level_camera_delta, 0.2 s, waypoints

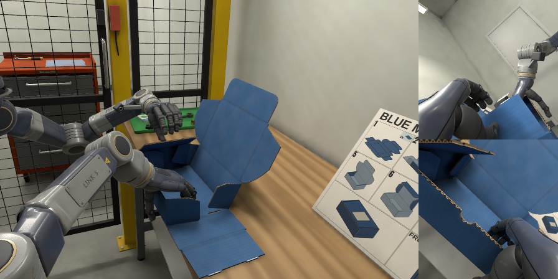R -73 459 614, 10 99 6, 80 -12 58, 76, tips 16 2 124, 21 93 125, 4 92 125, -12 92 122, -27 93 108. L -106 340 782, 36 59 -72, -27 80 53, 34, tips 15 -26 123, 21 -75 126, 4 -75 126, -13 -75 122, -27 -78 109. Base. Camera 1321, 2 40 91, 100 -6 0

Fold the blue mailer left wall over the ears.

R498514498497500506499t500500500i500500500m501499502r500500500l500502500 L503507497506500503507t499508501i500500500r500499500l500500500 B500500500
